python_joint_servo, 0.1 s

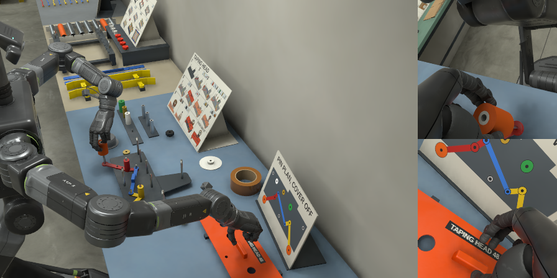R joints 89 61 -106 75 80 -37 22, 579 -440 73, 0 0 -100, 100 0 0, 38, tips 15 20 124, 24 73 125, 6 74 125, -10 40 66, -21 39 60. L joints 89 59 -98 124 119 -68 -75, 269 156 120, 2 -2 -100, 64 76 0, 32, tips 15 -21 124, 24 -67 125, 6 -68 125, -10 -43 56, -22 -42 51. Torso joints 338. Base. Camera 128 -1243 1063, 32 76 -56, 92 -38 1
right.servo_j([1.550, 1.072, -1.847, 1.314, 1.398, -0.651, 0.382])
right.gripper.move(0.038)
right.move_thumb(0.015, 0.020, 0.124)
right.move_index(0.024, 0.073, 0.125)
right.move_middle(0.006, 0.074, 0.125)
right.move_ring(-0.010, 0.040, 0.066)
right.move_little(-0.021, 0.039, 0.060)
left.servo_j([1.546, 1.029, -1.711, 2.160, 2.073, -1.182, -1.305])
left.gripper.move(0.032)
left.move_thumb(0.015, -0.021, 0.124)
left.move_index(0.024, -0.067, 0.125)
left.move_middle(0.006, -0.068, 0.125)
left.move_ring(-0.010, -0.043, 0.056)
left.move_little(-0.022, -0.042, 0.051)
torso.move(0.338)
base.move(0.000, 0.000, 0.000)

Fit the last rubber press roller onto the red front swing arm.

right.gripper.move(0.039)
right.move_index(0.024, 0.074, 0.125)
right.move_little(-0.021, 0.039, 0.059)
left.servo_j([1.539, 1.027, -1.714, 2.159, 2.067, -1.177, -1.306])
left.gripper.move(0.018)
left.move_thumb(0.016, -0.037, 0.121)
left.move_index(0.023, -0.060, 0.124)
left.move_middle(0.006, -0.060, 0.123)
left.move_ring(-0.010, -0.042, 0.056)
left.move_little(-0.021, -0.041, 0.051)
